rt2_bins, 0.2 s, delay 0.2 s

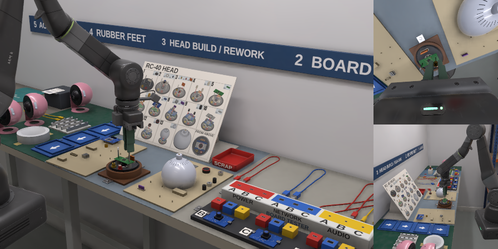R 394 -250 97, 0 0 -100, -52 -85 0, 11. Base. Camera -630 -959 596, 84 43 -33, 45 -89 1

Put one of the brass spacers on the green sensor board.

0 128 128 126 128 128 128 236 128 128 128
